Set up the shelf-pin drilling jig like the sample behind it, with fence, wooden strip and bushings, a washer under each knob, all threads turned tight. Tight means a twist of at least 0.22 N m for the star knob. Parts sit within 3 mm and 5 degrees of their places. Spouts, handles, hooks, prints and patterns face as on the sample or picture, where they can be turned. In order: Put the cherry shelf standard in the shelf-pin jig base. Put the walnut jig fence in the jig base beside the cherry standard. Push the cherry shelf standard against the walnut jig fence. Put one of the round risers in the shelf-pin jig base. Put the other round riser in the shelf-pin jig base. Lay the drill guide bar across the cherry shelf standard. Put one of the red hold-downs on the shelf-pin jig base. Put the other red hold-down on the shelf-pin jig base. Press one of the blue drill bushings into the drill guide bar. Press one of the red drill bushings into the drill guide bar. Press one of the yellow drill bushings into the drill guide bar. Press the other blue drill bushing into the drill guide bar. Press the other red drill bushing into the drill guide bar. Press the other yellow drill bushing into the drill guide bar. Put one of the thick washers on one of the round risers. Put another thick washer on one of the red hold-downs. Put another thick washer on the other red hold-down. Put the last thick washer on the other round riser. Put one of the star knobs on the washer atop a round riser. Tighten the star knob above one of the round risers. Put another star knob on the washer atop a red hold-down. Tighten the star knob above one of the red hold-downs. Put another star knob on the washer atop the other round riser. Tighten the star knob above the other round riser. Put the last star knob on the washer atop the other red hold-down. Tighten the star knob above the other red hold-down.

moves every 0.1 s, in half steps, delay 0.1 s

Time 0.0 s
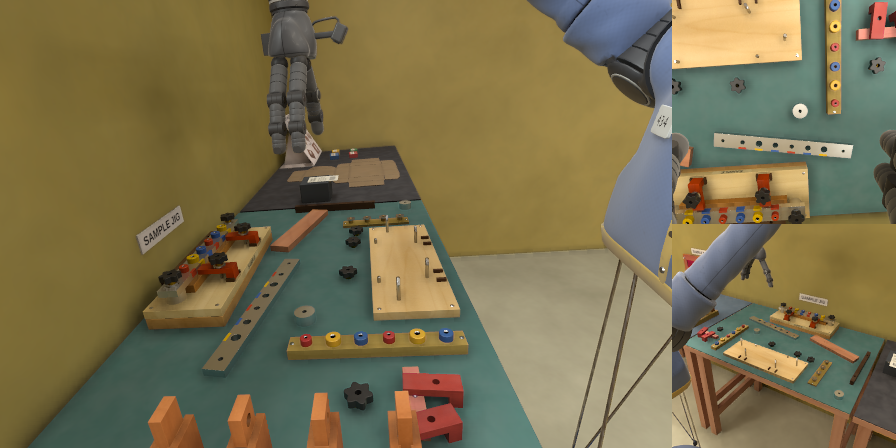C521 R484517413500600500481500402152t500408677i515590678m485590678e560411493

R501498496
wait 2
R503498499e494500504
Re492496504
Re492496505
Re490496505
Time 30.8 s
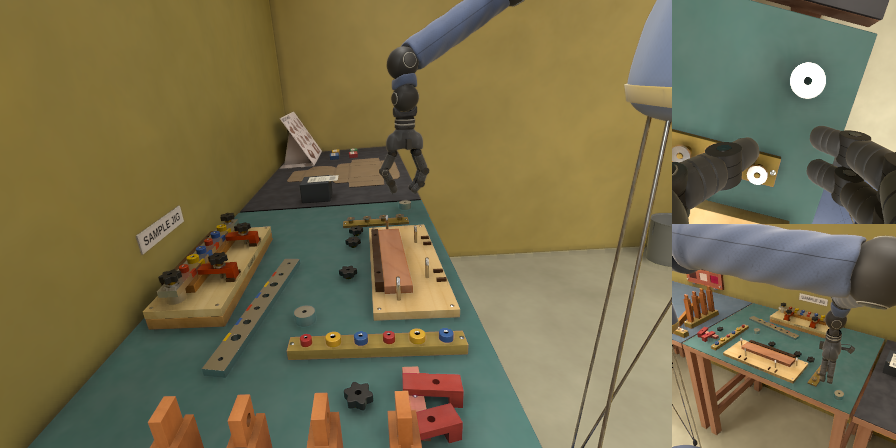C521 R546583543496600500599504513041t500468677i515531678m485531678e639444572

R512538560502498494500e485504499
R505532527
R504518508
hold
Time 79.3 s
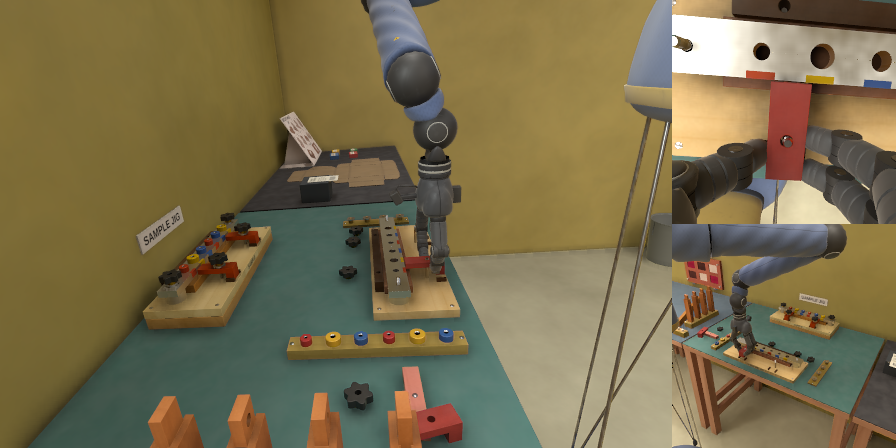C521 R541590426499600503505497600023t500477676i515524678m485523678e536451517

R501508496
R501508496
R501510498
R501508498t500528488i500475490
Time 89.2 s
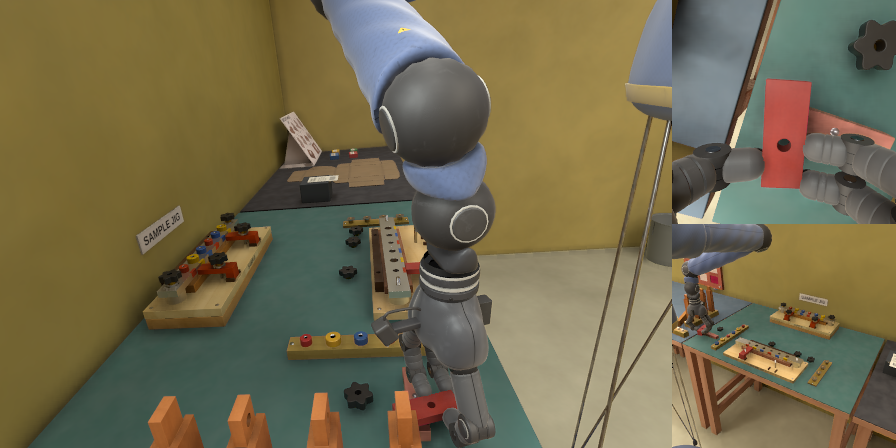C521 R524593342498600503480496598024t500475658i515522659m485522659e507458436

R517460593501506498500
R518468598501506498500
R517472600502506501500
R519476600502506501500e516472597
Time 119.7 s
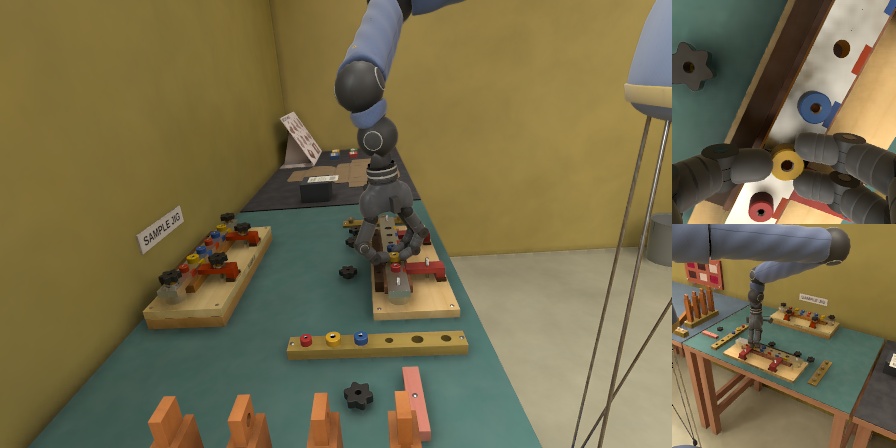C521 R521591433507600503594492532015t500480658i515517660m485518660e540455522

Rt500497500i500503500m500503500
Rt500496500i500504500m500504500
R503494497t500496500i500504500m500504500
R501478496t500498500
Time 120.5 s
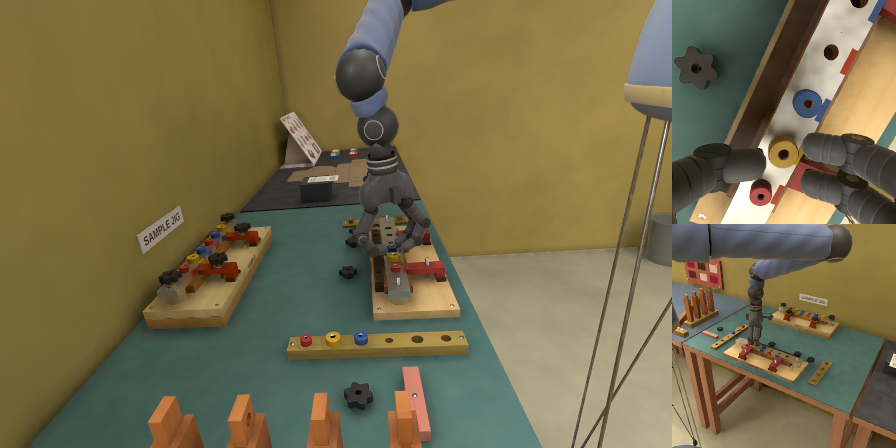C521 R522586433507600503594493532025t500475658i515523660m485524661e541452524

R525510507
R512516502
R503516499
R501510496
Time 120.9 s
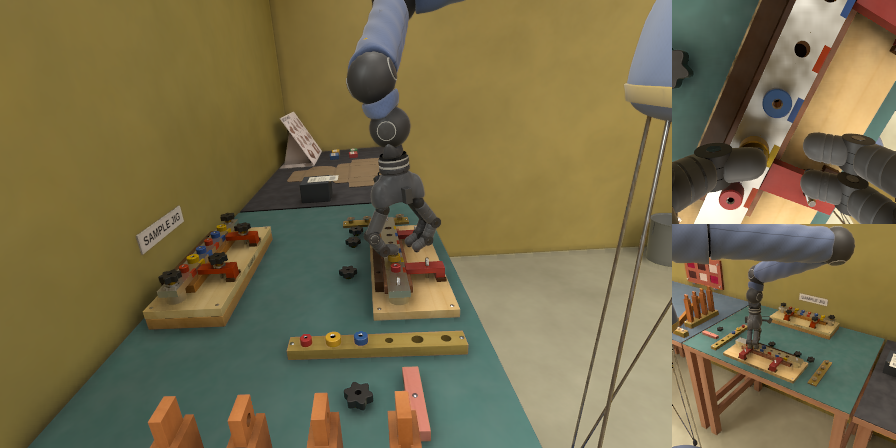C521 R527588435507600502594493532025t500476658i515523660m485524661e543454526

Rt500498502
Rt500497503
hold
R503502499t500500503i500498500m500497500
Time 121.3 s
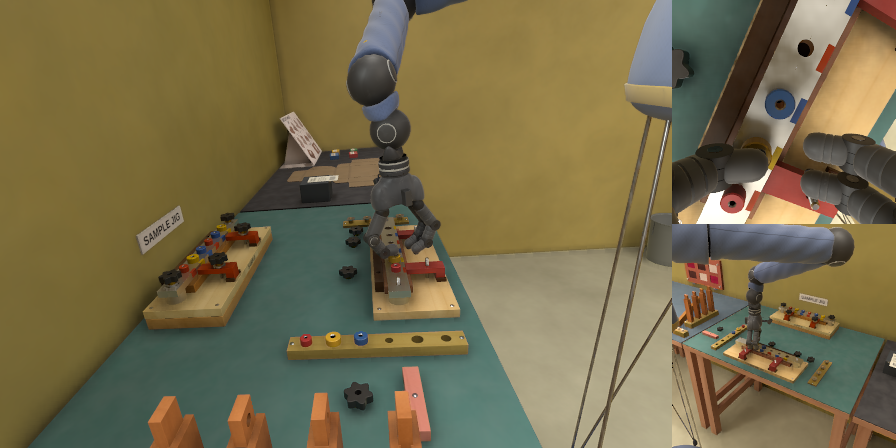C521 R527589435506600502594493532024t500477656i515523660m485524661e543454526

R501486496t500500502i500497499m500497499
R497470486501498498500t500504499i500494497m500494497e489478490
R479468452500490500500t500510495i500491496m500491496e463478457
R462478418502482501500t500500501i500501501m500500501
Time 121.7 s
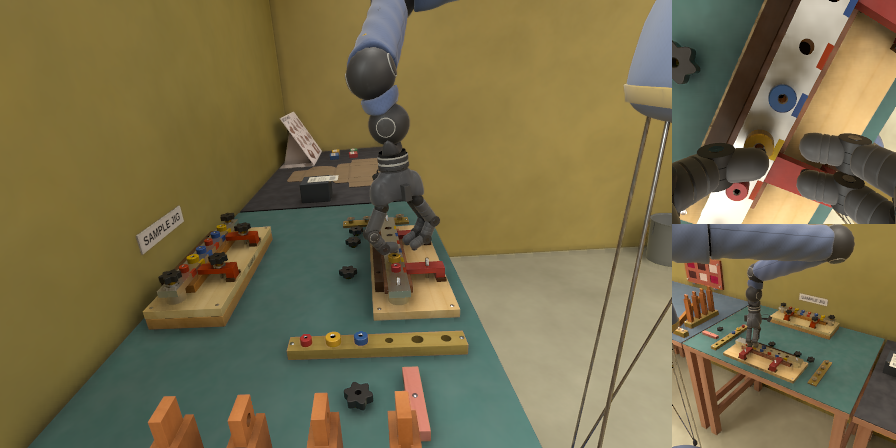C521 R526585433507600502594493534019t500479657i515519659m485520659e542452525

R454490398501478503500t500497502m500503502
R453500396499476502500
R453504400499476502500e443508409
R455506401499478504500e449506411
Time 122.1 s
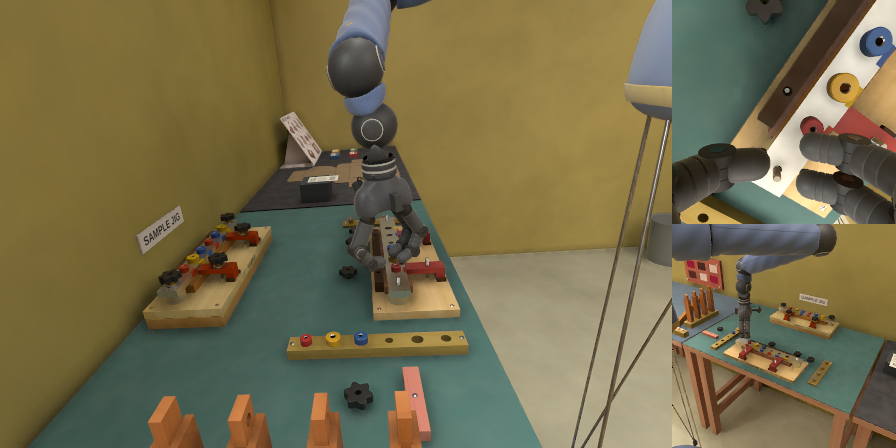C521 R515584409505600504586493551021t500478658i515521660m485521660e525452501

R453510400499478504500e454514409
R453516400499478504500e460518411
R454522403497478503500e466518413
R457526412497480503500
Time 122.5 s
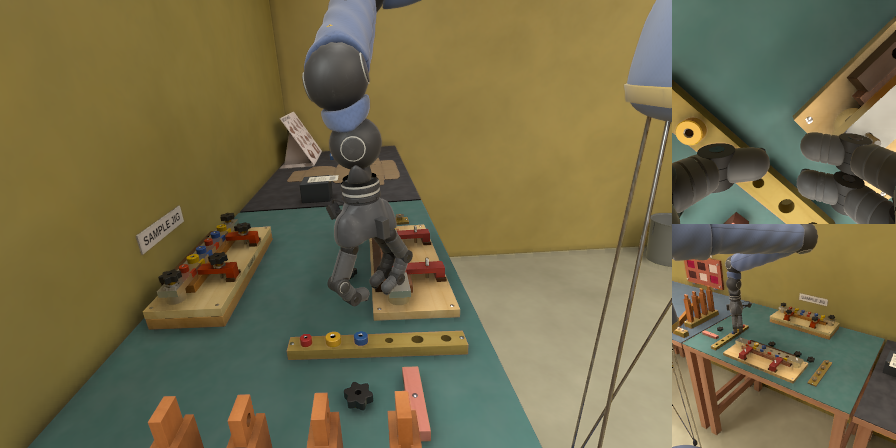C521 R506587390503600504578495563021t500478658i515521660m485521660e518454485

R470530436499486504500
R486530463499492504500
R497518486
hold
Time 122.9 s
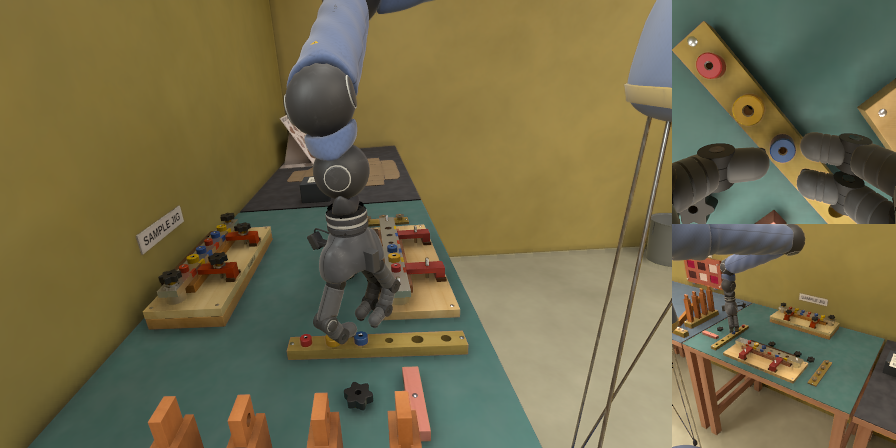C521 R500594379502600503572497570021t500478658i515521660m485521660e513458471

hold
R501498498500500500500
hold
R501500496
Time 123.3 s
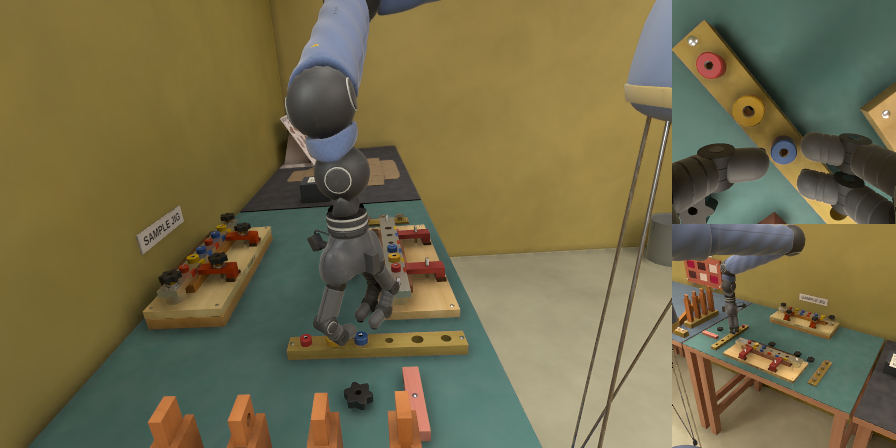C521 R500594379502600503571497570021t500478658i515521660m485521660e513459471

R501510496
R499522496
R499524496
R501520496t500505500i500495500m500496500
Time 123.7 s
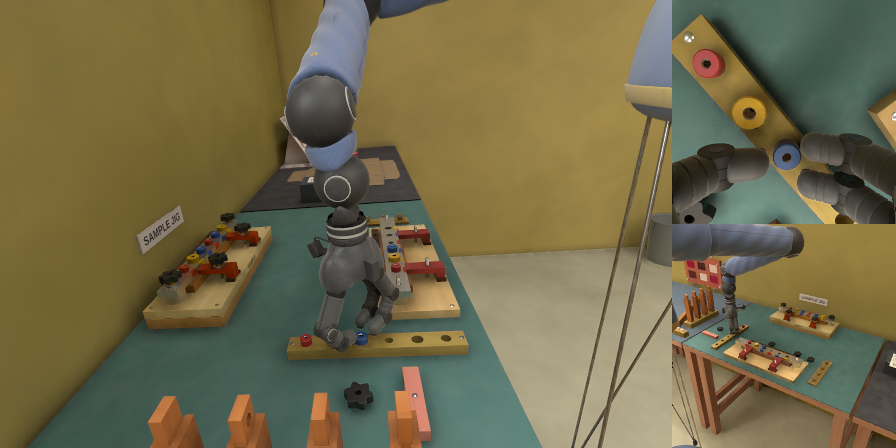C521 R499597378502600503571497570021t500478658i515521660m485521660e513461470

R503510497t500506500m500495500
R501502498i500495500m500495500
R501500498t500499501i500499500m500495500
Rt500501498i500497498m500497498
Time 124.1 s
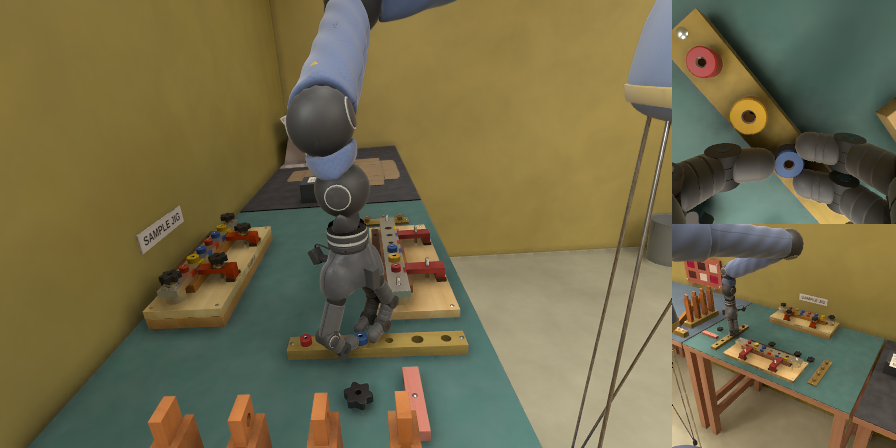C521 R499599378502600503571497570013t500482658i515518661m485518661e513463470

R503500499t500506496i500493496m500494496
Rt500510494i500491495m500492495
R501496498t500506497i500495497m500495497
R501486498t500506498i500494498
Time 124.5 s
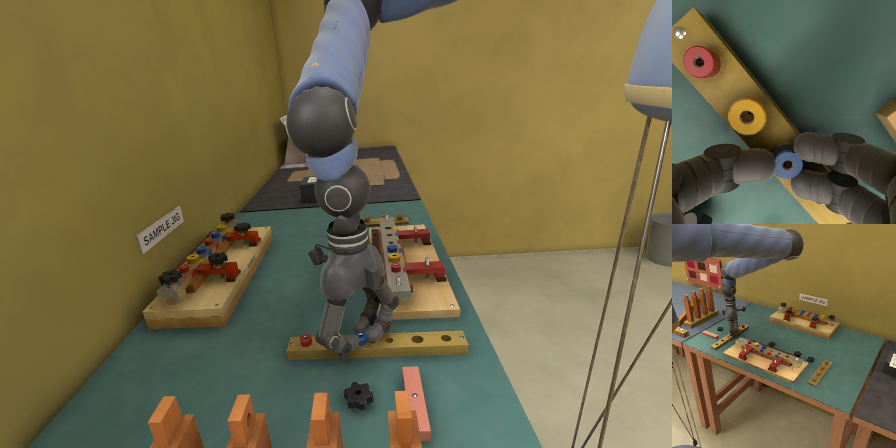C521 R499600378502600503571497570012t500482657i515517660m485516660e513463470

R501474498
R502464505t500507497i500493497m500494497
R507460515t500506498
R514458543
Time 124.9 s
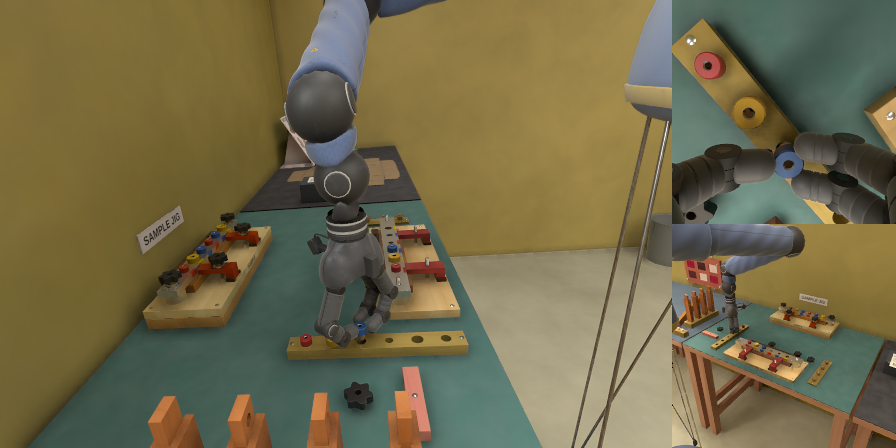C521 R500594379501600503572497570012t500483657i515517660m485517660e513460471

R522458570501500498500t500506497
R526464588t500508496i500492496m500493496e529468585
R528470593t500509496i500491496m500492496e535468591
R529474596501500498500i500491495m500491496e540474589
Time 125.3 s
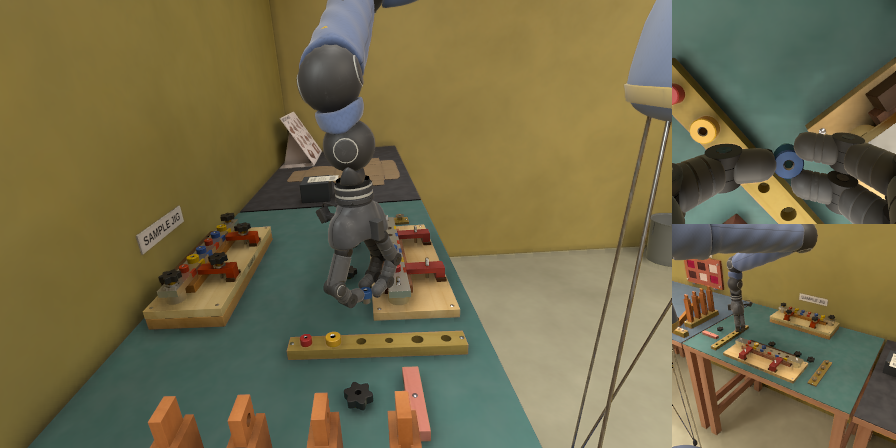C521 R504586395502600502571497570011t500483657i515517660m485517660e517453485

R529480596t500510496i500490495e545478588
R527482595e549480588
R529486596501500498500e553482587
R529488598501498496500
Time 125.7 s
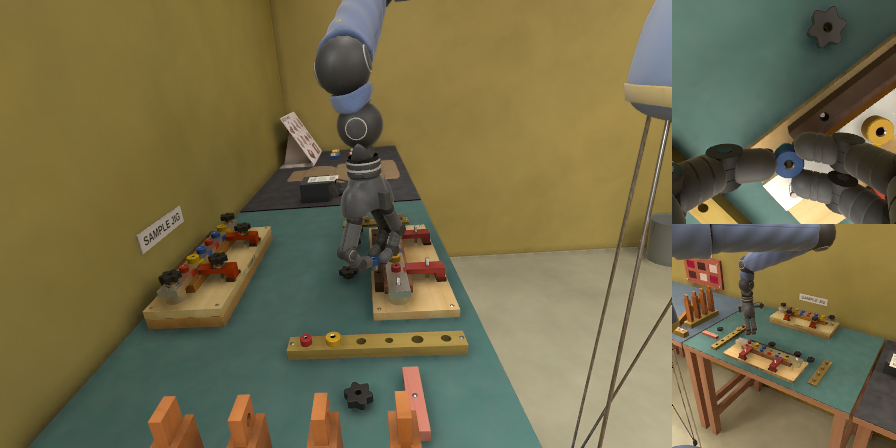C521 R510582417502600502571497570011t500483658i515517660m485517660e527448505

R529490598
R529490598501500498500
R529494596e569484580
R531498596
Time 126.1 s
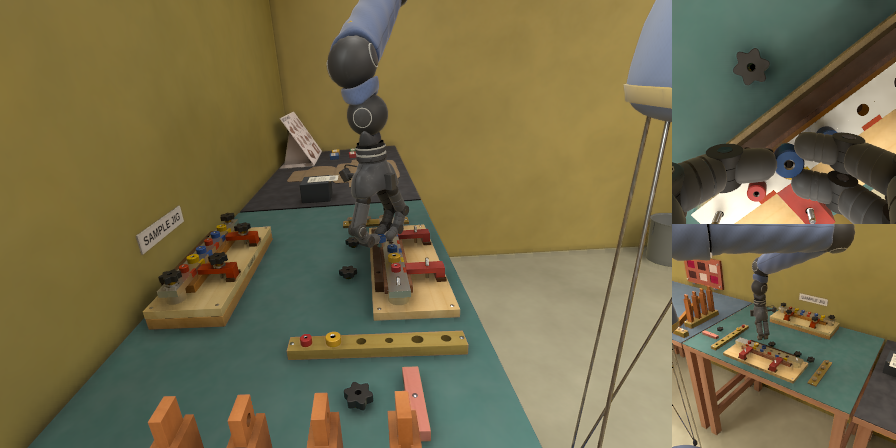C521 R516581439504600502571496570011t500483658i515517661m485517660e541444524

R529502596
R526508592501500498500
R525514584501500496500
R519518560e545506535
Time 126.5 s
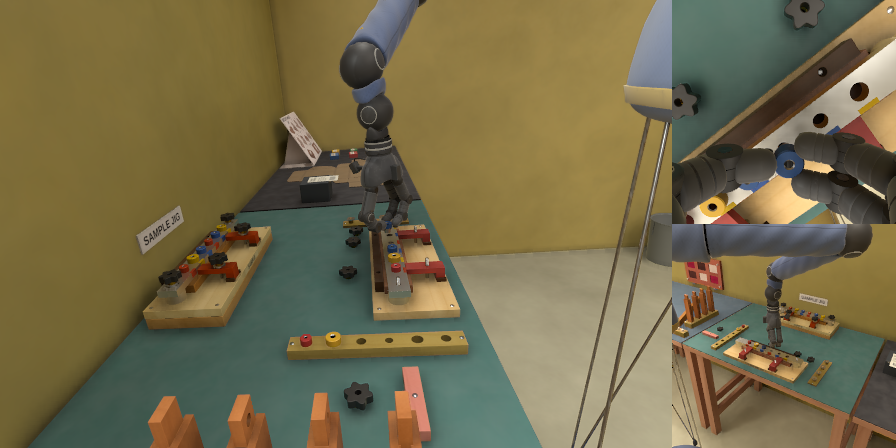C521 R522583460505600502571495570011t500483658i515517661m485517660e557443540

R509520533e522506516
R504512512
hold
R501494498502500501500
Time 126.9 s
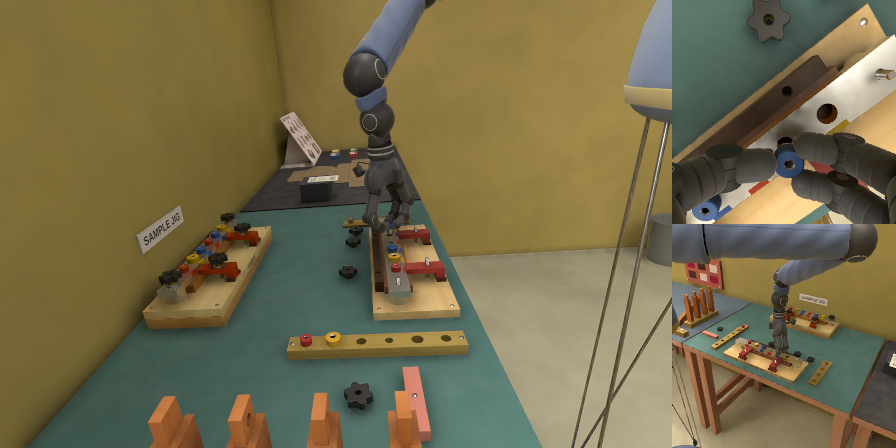C521 R523586467505600503571494570011t500483658i515517661m485517660e563443545

hold
R501498498
R501500498502500501500
R501500498
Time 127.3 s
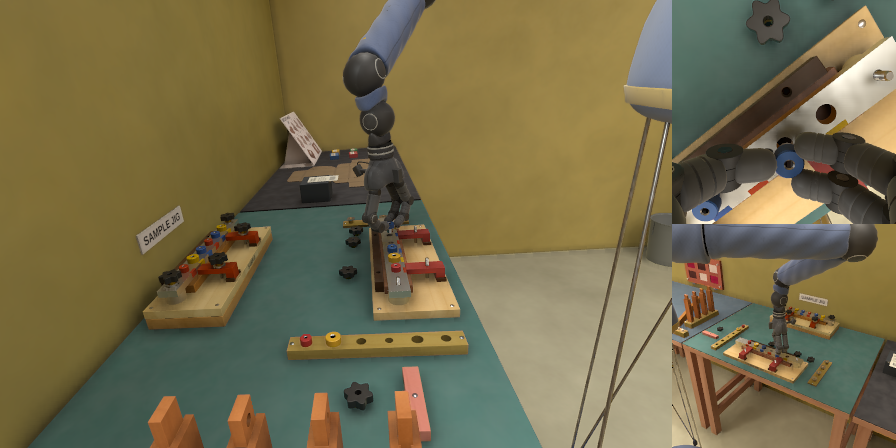C521 R523587467505600504571494570011t500483658i515517661m485517660e562444544

R501502498504500501500
R501502498
R501502496504500501500
R501504496
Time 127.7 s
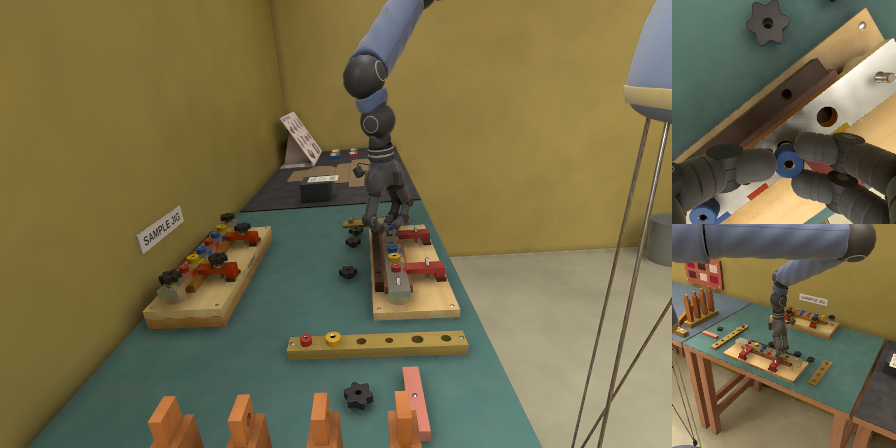C521 R523587467505600505571493570011t500483658i515517661m485517660e561444543

R501506498
R503506499
R503506499
R503508499
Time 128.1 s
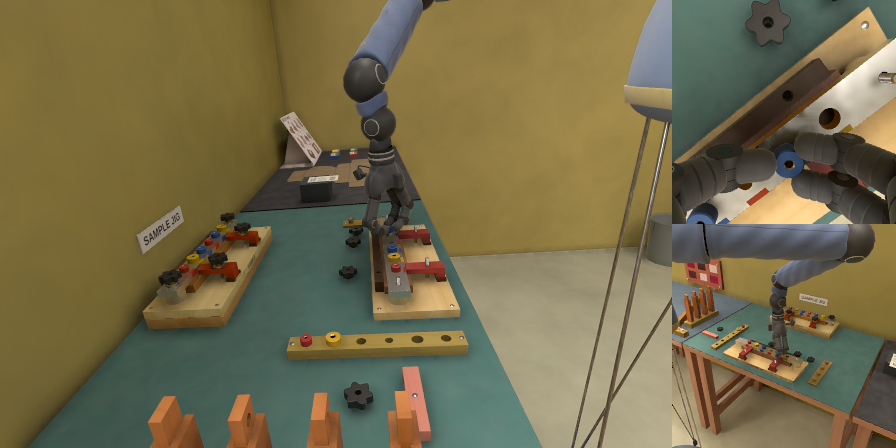C521 R523589467504600506571493570011t500483658i515517661m485517660e560445543

R501510498
R501510498
hold
hold
